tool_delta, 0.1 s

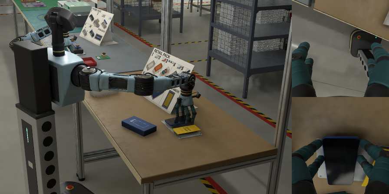R 219 935 2008, 0 100 0, 50 0 -86, 68, tips 19 -42 131, 19 43 131, -19 43 131, -19 -42 131. L -497 764 2521, 0 100 0, 68 0 -73, 112, tips 19 66 131, 19 -66 131, -19 -66 131, -19 66 131. Base. Camera 962, 0 38 93, 100 -1 0

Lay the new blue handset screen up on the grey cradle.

R500500500500500500481t500518498i500473497m500473496r500526496 L500500500 B500500500
